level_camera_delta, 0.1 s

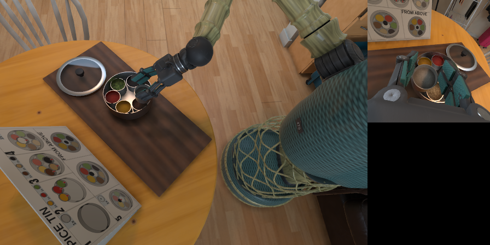R -82 629 388, -78 57 -24, -30 0 95, 58. Base. Camera 1551, 10 92 38, 99 -10 0

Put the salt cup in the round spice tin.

R460500521500500500494 B500500500
